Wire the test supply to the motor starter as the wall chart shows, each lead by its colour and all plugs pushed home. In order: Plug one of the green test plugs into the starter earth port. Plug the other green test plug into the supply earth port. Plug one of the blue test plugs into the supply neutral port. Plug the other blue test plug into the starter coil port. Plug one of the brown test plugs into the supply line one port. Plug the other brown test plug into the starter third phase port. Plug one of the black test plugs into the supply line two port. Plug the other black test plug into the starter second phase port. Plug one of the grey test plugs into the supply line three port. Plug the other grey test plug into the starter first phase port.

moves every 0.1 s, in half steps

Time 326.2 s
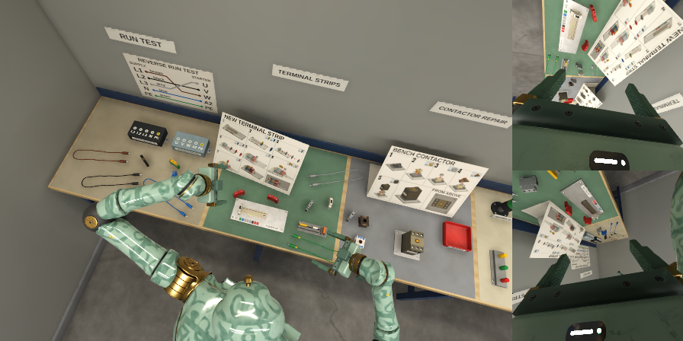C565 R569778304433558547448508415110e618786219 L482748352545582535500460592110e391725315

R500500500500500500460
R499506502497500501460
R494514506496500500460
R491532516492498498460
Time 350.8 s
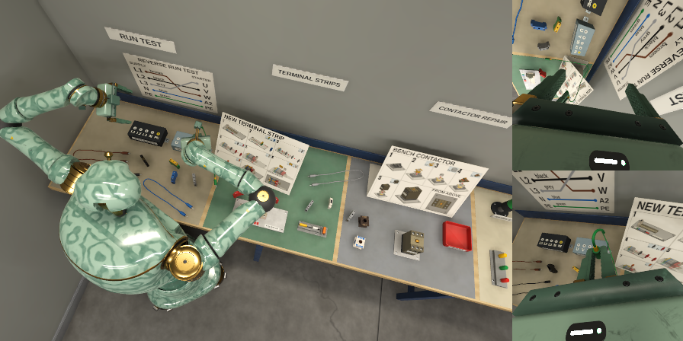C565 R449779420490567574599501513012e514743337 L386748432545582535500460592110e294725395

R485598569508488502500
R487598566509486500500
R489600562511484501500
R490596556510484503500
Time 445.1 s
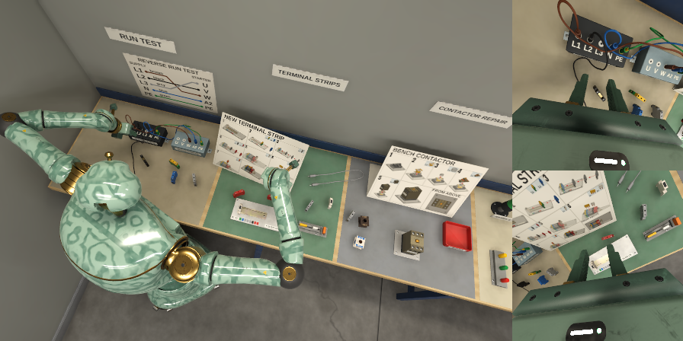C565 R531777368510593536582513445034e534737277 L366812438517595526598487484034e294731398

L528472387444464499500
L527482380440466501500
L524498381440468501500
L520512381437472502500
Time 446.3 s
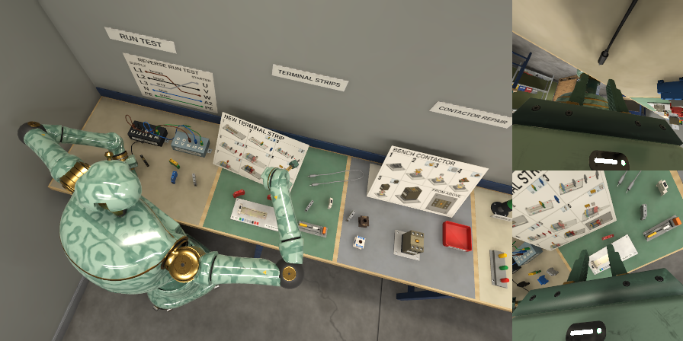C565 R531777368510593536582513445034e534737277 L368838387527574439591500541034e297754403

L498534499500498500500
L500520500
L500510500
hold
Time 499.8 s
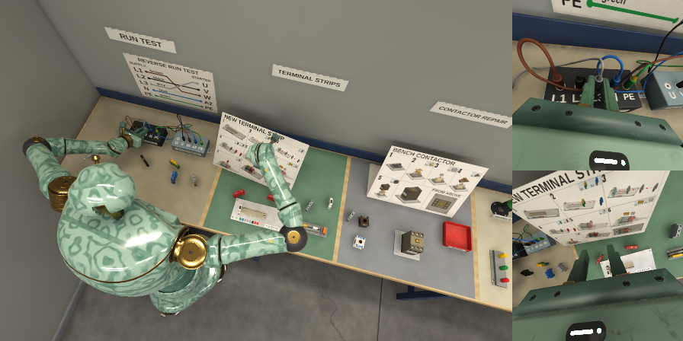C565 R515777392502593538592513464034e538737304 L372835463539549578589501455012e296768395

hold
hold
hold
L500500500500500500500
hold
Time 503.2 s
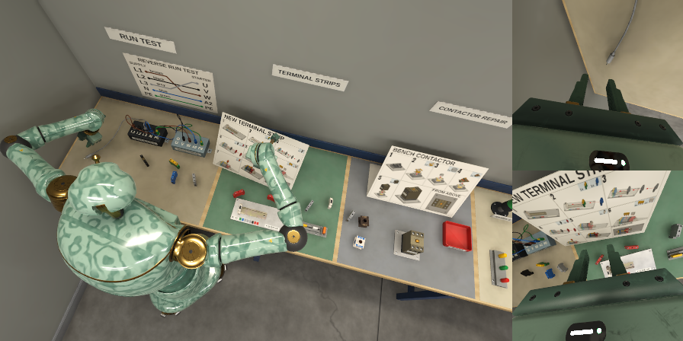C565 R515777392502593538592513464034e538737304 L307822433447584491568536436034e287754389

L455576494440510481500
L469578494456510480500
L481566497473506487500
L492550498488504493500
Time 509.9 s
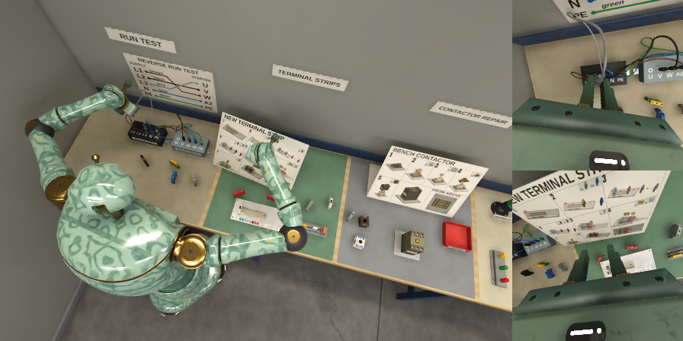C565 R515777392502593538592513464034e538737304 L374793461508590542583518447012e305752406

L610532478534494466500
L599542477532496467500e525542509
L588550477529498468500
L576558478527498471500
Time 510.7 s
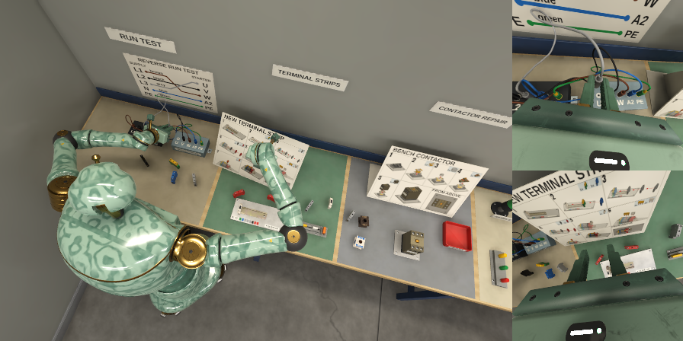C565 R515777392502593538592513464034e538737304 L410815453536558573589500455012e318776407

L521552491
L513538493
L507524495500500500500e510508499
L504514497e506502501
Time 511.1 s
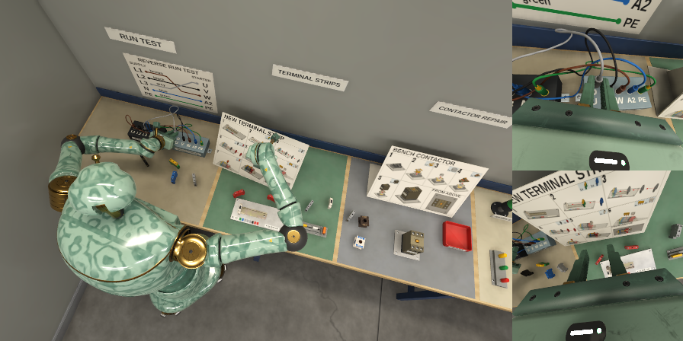C565 R515777392502593538592513464034e538737304 L413824451537557573589500455012e321781406

hold
L501502498
hold
hold
hold
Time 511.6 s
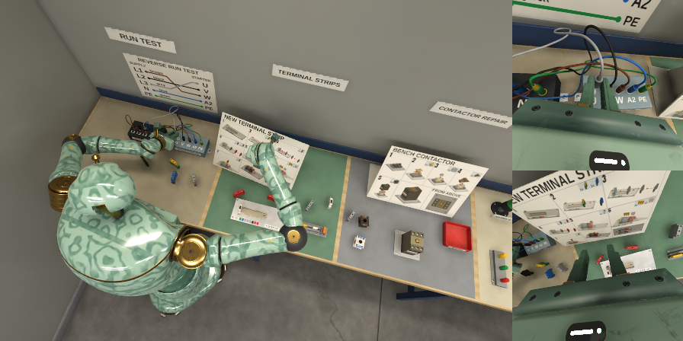C565 R515777392502593538592513464034e538737304 L414825451537557573589500455012e322781406

L499506502
L500514504
L501520503
L499522502
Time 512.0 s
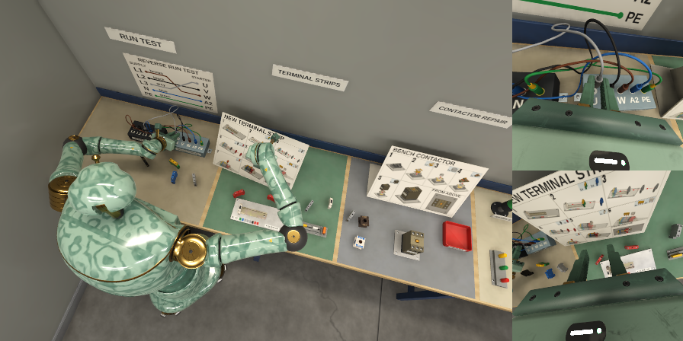C565 R515777392502593538592513464034e538737304 L414828452537557573589500455012e322782406

L500522500
L500518500
L500516500
L498514499
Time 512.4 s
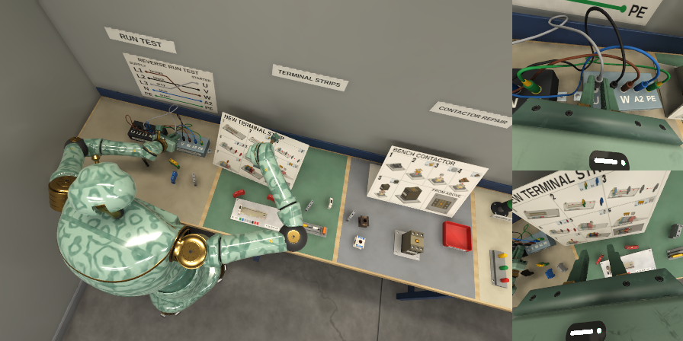C565 R515777392502593538592513464034e538737304 L414831452537556574590500455012e323784405

L499512497
hold
hold
L498502499
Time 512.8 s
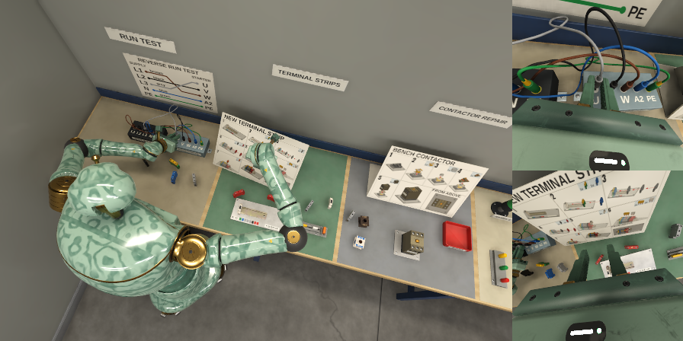C565 R515777392502593538592513464034e538737304 L414831452537556574590500455012e323785404

L498492499
L501484498
L501480498
L498488499
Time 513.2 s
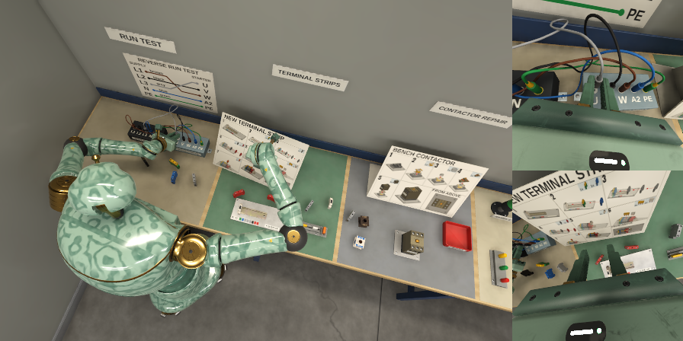C565 R515777392502593538592513464034e538737304 L414829452537557573589500455012e323784405

hold
L500498500
hold
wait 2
L499502497e501494503
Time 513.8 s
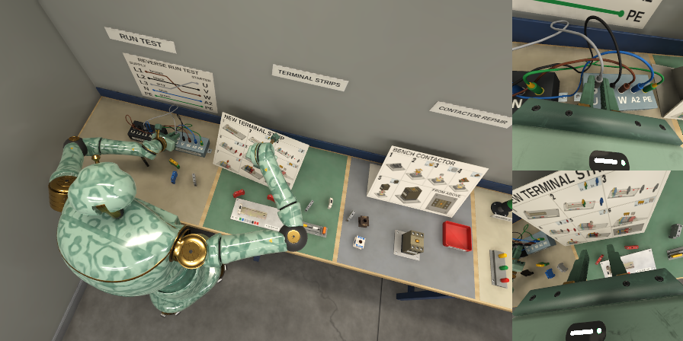C565 R515777392502593538592513464034e538737304 L414828452537557573589500455012e322783405

L499506497
L499510497
L499514497
L499514497
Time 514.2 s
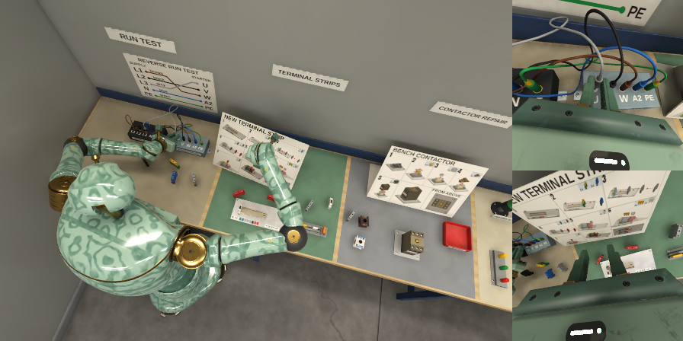C565 R515777392502593538592513464034e538737304 L414830452537557573589500455012e323783405

L500514500
L500508500
L500506500
hold
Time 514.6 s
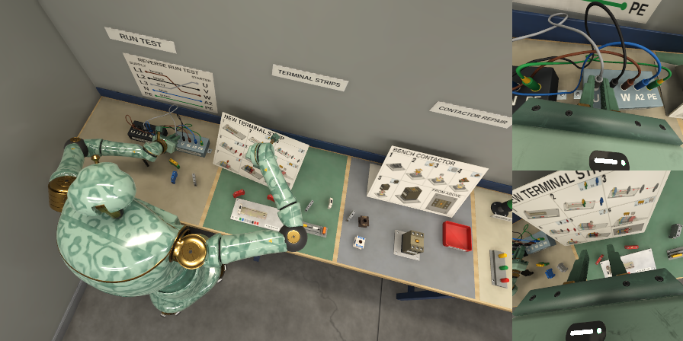C565 R515777392502593538592513464034e538737304 L414832452537557574590500455012e323784404

hold
L500514500
L500524500
L500530500
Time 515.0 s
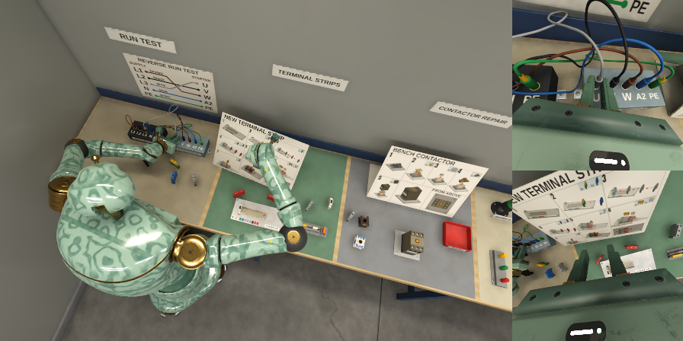C565 R515777392502593538592513464034e538737304 L414833452537556574590500455012e323785404

L500534500
L500534500
L500524500
L500516500
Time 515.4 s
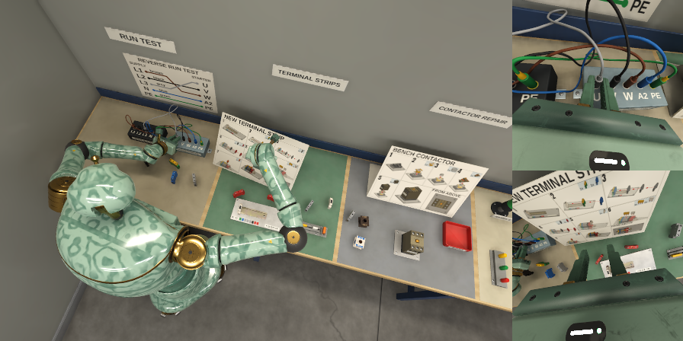C565 R515777392502593538592513464034e538737304 L414835452537555575590500456012e323786403

L500508500
hold
L500506500
hold
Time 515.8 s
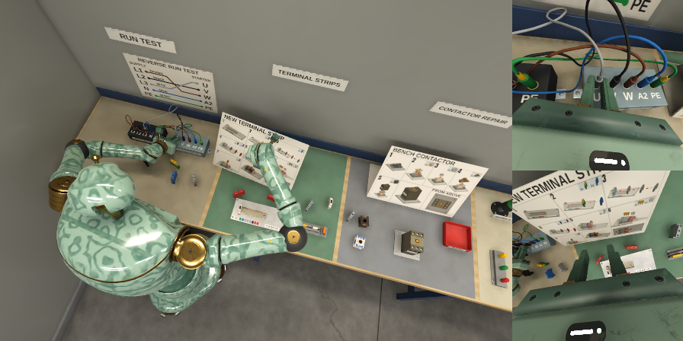C565 R515777392502593538592513464034e538737304 L414835452537556574589500455012e323786404

hold
L500500500500500500500
hold
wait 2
L500500500500500500510
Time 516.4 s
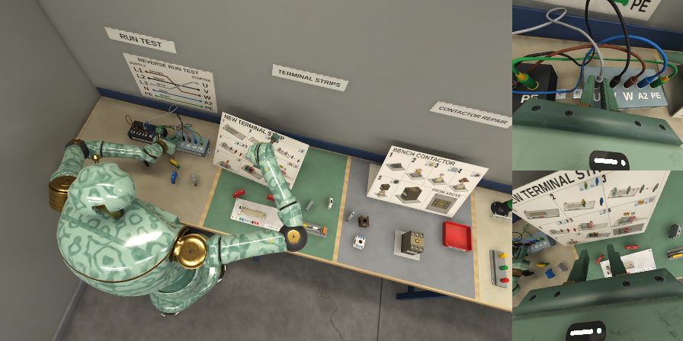C565 R515777392502593538592513464034e538737304 L414835452537556574589500455012e323786403

L500500500500500500509
hold
hold
hold
L497498496
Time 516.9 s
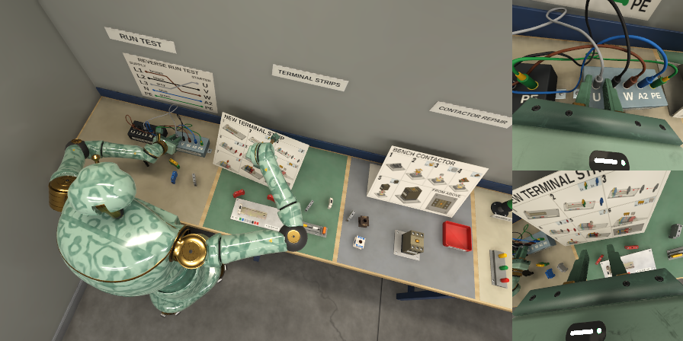C565 R515777392502593538592513464034e538737304 L414835452537556574589500455021e323786403

L498496492497500501500
L493488485
L487480477
L486474472
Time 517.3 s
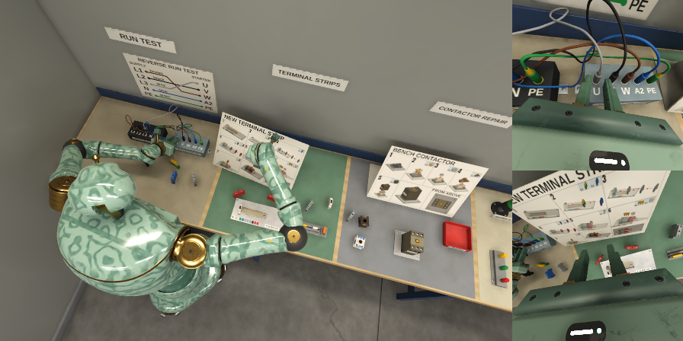C565 R515777392502593538592513464034e538737304 L412832448537557573589500455021e321785403

L486468472
L481452460494500503500
L472432443486500508538e473464508
L467422436478500511500
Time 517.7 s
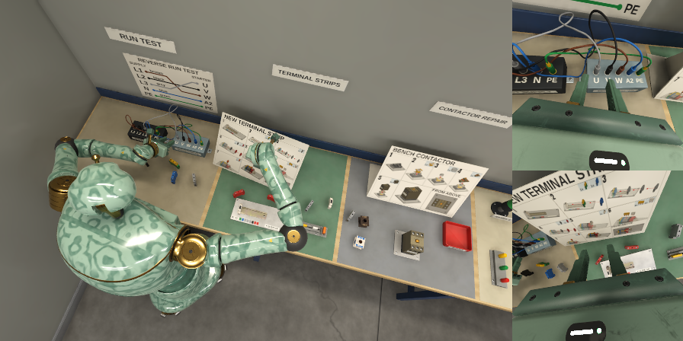C565 R515777392502593538592513464034e538737304 L407820437535563569589500455048e316781403

L467424436472500514500
L472430446468500517500
L480438457467500518500
L488446473471500516500
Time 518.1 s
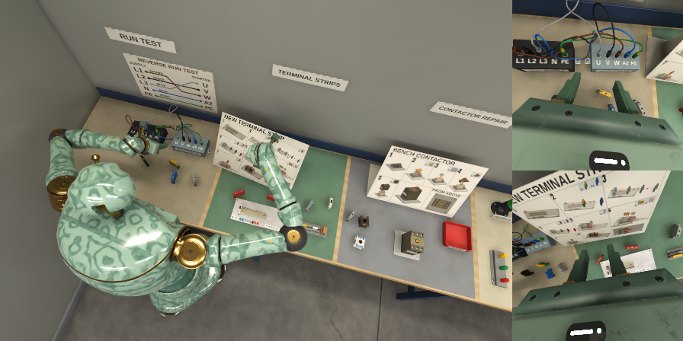C565 R515777392502593538592513464034e538737304 L401806427527581552589500455059e314771407

L494454485477500513500
L497468494485498507500
L499482497
L500492500
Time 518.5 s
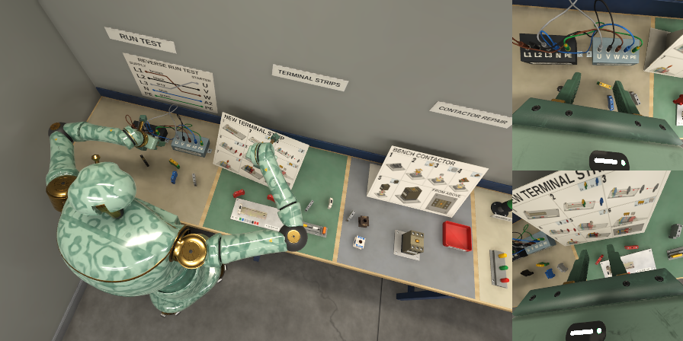C565 R515777392502593538592513464034e538737304 L401800425523586545589500455059e317765410

hold
hold
hold
hold
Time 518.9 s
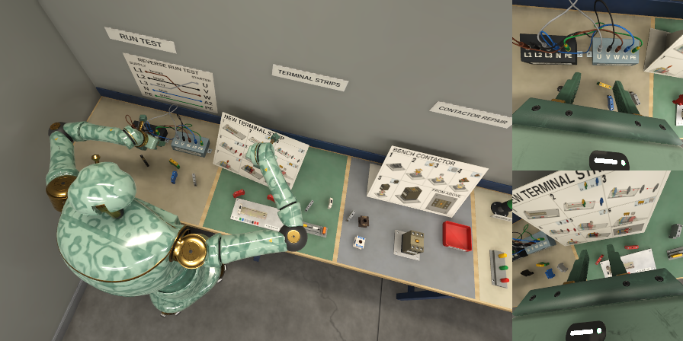C565 R515777392502593538592513464034e538737304 L401800425522586545590500455059e317764410

hold
hold
hold
hold
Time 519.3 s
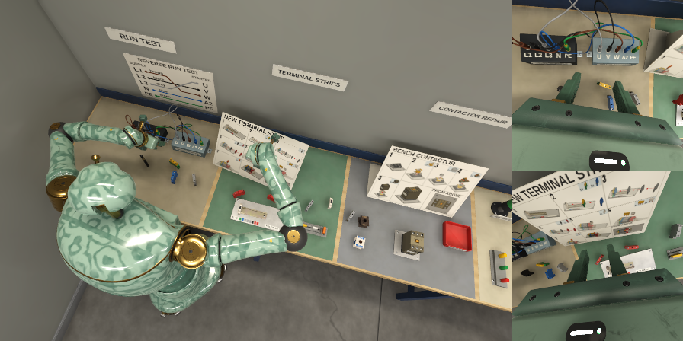C565 R515777392502593538592513464034e538737304 L401800425522586545590500455059e317764410

done
